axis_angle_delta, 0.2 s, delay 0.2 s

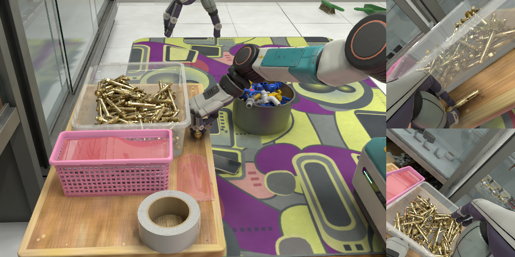R 608 -137 258, 0 0 -100, 100 0 0, 93, tips 15 -10 122, 21 103 119, 4 105 123, -13 105 119, -28 101 98. L 588 -89 14, 7 1 -100, -99 -13 -7, 0, tips 15 -42 120, 15 -66 122, 6 -36 83, -8 -30 72, -17 -31 64. Camera 650 750 585, -4 -83 -56, -100 5 1

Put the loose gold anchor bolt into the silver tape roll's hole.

right position: 0.0 0.0 0.0; rotation: -0.16 0.96 0.22 0.1
left position: 0.0 0.2 -0.5; rotation: 0.93 -0.09 0.37 0.3; gripper: 0.0; thumb: 0.1 -1.2 -0.4; index: 0.1 1.0 -0.2; middle: 0.0 0.1 -0.6; ring: 0.0 0.2 -0.7; little: 0.1 0.0 -0.6
